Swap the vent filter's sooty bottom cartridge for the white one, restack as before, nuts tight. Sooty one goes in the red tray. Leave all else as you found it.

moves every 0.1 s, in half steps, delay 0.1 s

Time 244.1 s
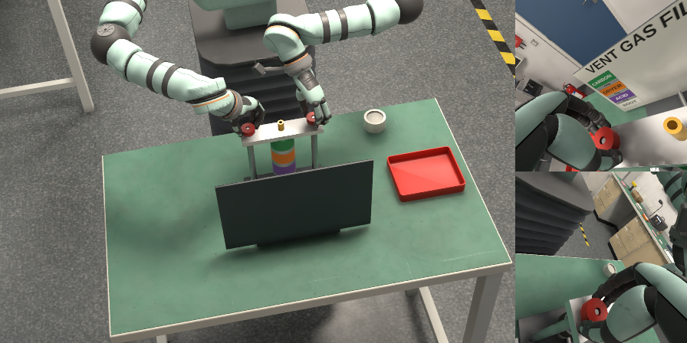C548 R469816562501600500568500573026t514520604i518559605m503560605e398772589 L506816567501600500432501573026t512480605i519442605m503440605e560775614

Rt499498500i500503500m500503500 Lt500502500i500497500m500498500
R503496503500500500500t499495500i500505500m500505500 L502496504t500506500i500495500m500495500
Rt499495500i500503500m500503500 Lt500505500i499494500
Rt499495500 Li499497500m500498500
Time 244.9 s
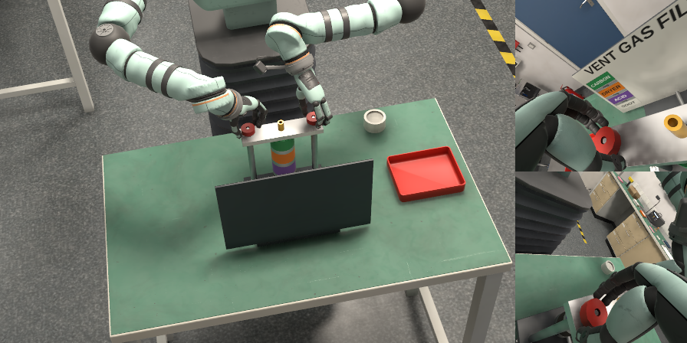C548 R469816562500600500579500562037t513514604i518563605m503564605e397772590 L505816567500600500444500583037t512486605i518436606m503436605e561775614

R500496503500612500500i500501500 L503498506500610500500
R500496503500616497500 L503496503499616499500
R501496501499612499500 L501496501497614500500
R501496501499608499500 L503498500499608501500
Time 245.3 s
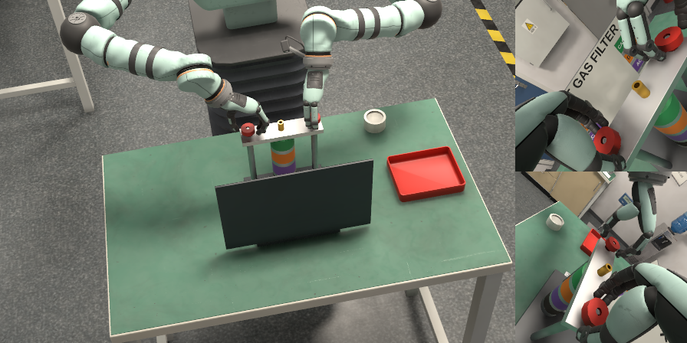C548 R469817562499600500599501483037t513514604i518564605m503564605e382767595 L506816568501600501523499597037t512486605i518436606m503436605e573789625

R501496501500604497500 L503498500500604503500
R501498501500606497500 L501498501501608501500
R503496500499614499500i500499500 L501498501500614500500t501499500i500501500m500501500e474508481
R501494499497618500500t500505500i500495500m500496500e580464474 L499496501500616503500t501494500i500506500m500505500
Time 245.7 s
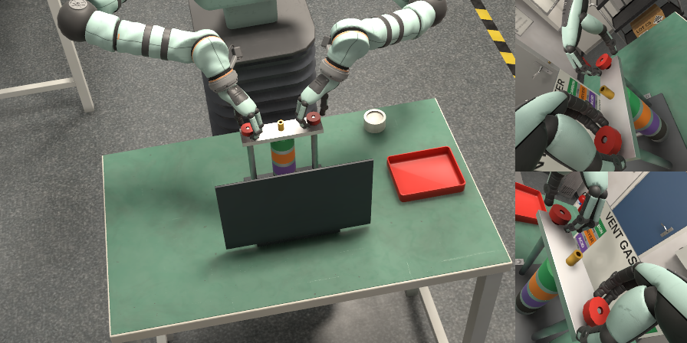C548 R469817562500600501556501417037t513514604i518564605m503564605e382758595 L506816568501600500587499550037t512486605i518436606m503436605e576791629

R500496500499620501500 L500496503499618501500
R500494500499612501500i500495500m500496500 L500496503499610501500t500495500i500505500m500505500
R499496501499596501500t500504500i500496500m500496500 L500498503500596500500t500498499i500503499m500501499
R499494501499544501500t500501500i500498500m500500501 L499494501499544499500t500490498i500507498m500502499
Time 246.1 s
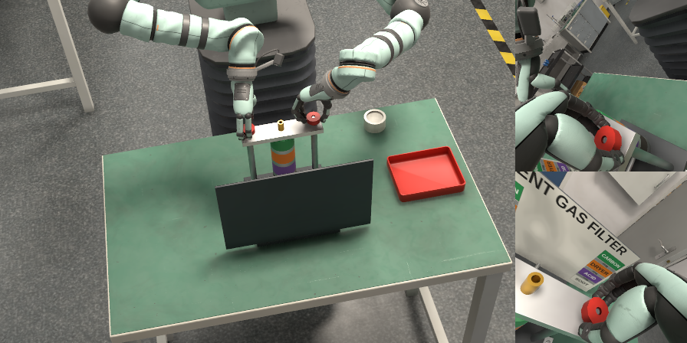C548 R470817562501600500475501403028t513519604i518560605m503560605e401750590 L506817568499600500595501468027t513481605i518441606m503441605e565788620

R499496504500472503500t501507499i499494499m500499500 L497496503500470497500t501483495i500511497m501504498e516516509
R497496506501420501500t501515496i499490497m500496498 L497496506500418497500t501485496
R497498506500394500500t501518494i499488496m500495498e401548514 L497496506500394500500t502488497
R496496504500384500500t500516495 L497494503499384501500t503486496i499511497
